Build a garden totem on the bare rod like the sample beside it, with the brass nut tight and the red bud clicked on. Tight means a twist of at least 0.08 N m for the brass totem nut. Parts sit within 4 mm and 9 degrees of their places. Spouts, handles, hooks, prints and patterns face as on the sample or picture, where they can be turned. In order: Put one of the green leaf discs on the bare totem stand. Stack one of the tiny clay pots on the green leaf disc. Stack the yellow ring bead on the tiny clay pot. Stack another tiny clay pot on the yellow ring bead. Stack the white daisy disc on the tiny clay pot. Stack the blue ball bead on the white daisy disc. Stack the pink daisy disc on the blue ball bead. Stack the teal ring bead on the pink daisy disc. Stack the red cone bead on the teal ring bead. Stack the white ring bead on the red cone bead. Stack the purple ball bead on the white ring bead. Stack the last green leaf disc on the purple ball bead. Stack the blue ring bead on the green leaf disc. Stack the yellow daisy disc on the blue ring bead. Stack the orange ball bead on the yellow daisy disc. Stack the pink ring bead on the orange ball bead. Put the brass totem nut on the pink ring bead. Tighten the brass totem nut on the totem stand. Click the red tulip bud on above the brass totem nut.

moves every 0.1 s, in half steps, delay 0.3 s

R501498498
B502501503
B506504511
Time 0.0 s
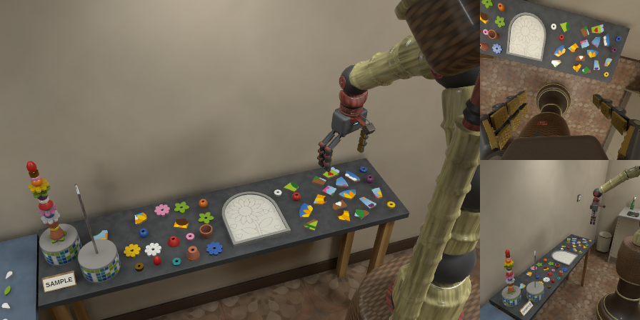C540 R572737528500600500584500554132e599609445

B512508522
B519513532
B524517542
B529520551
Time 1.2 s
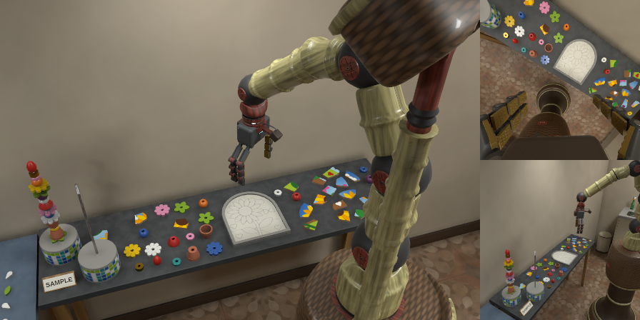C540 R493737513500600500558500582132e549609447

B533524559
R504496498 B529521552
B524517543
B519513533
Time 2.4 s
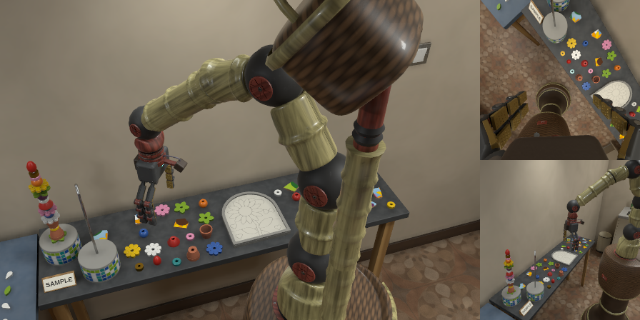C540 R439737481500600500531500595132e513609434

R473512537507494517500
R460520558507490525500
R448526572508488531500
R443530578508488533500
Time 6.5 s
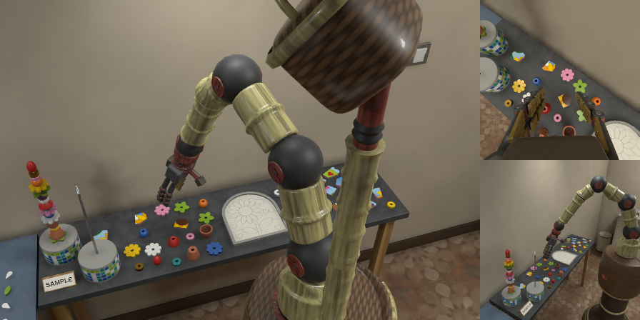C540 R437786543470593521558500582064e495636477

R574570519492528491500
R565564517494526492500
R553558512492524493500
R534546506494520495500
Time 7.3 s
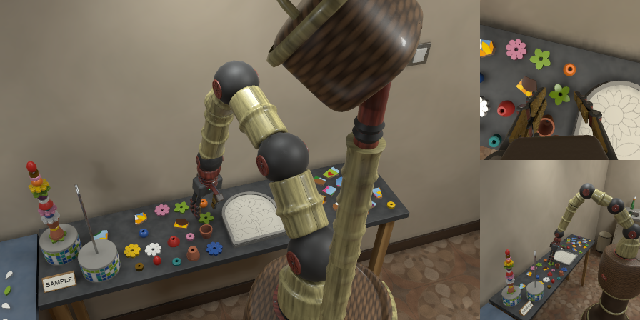C540 R462813551489598517584500554063e494651497

R500508494
R497522492
R497526492
R498518496500502500500
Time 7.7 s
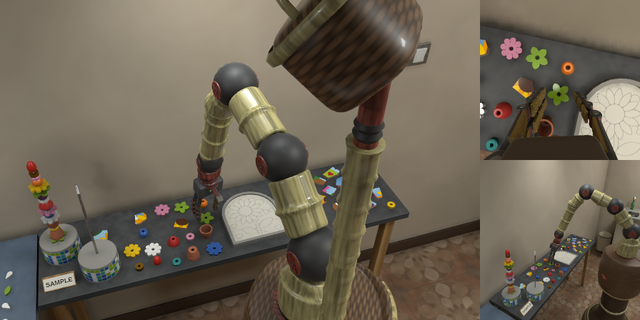C540 R463815551490598517585500552063e493653499

R501508498
hold
hold
hold
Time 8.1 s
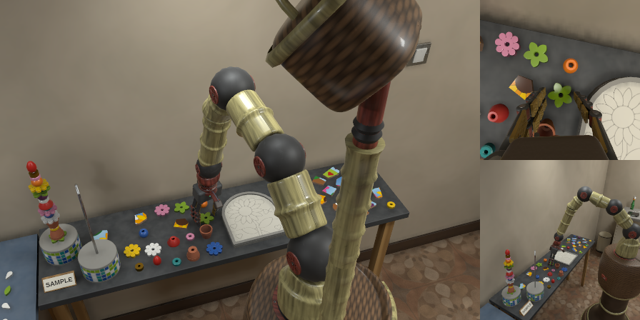C540 R462820550490598516586500552063e491657500

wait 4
R501496498
hold
hold
R501498498
R501500498
R501502498
R501502498
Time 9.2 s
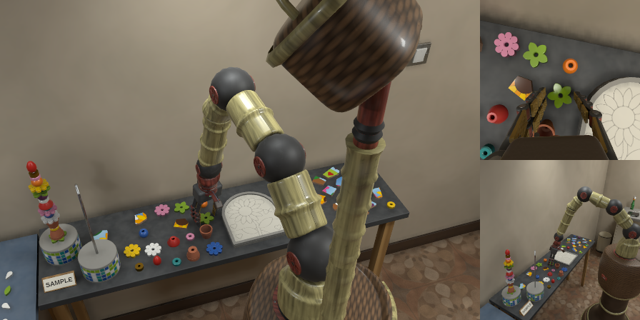C540 R462820550490598516586500552063e492657500

R501502498
R501502498
R501496498
hold
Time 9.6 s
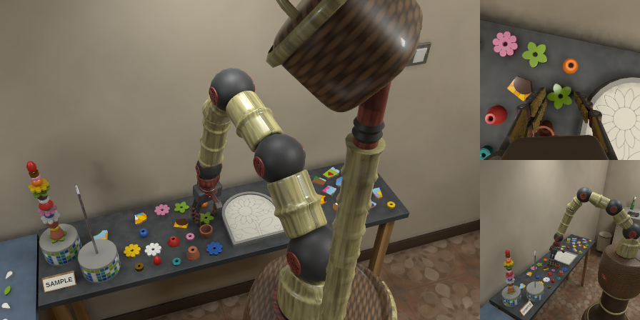C540 R462821550490598516586500552063e491658501

hold
hold
hold
hold
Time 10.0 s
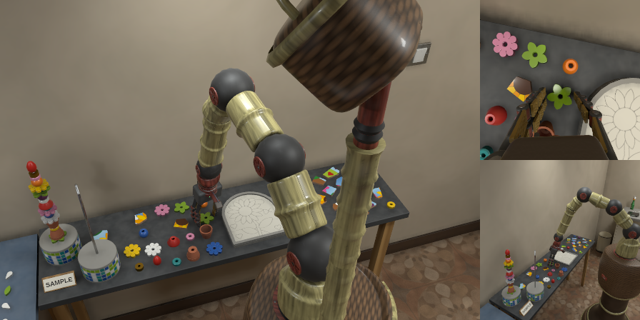C540 R462821550490598516586500552063e491658501

R500496494
R498496493500498500497
R498496496
hold
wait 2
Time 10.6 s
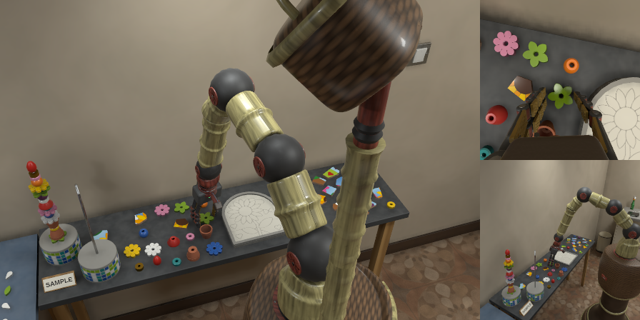C540 R462821550490598516585500552063e491658500

R501498498500502500483
hold
hold
hold
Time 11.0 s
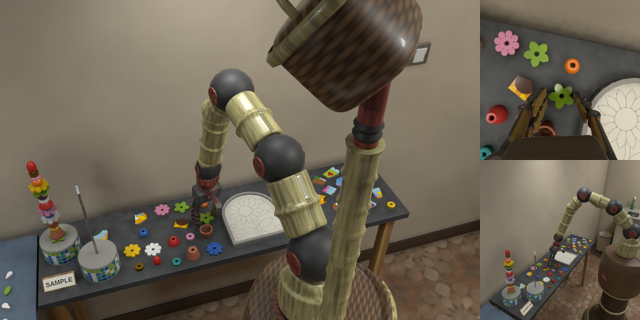C540 R462821550490598516585500553060e491658500

hold
hold
hold
hold
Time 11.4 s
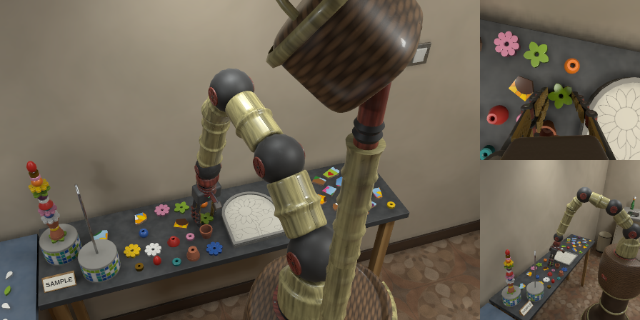C540 R461821550490598516586500552052e491658500

R500476497501498498500
R494450492
R476424485502496501500
R460414473500496500500
R448410468500496500500
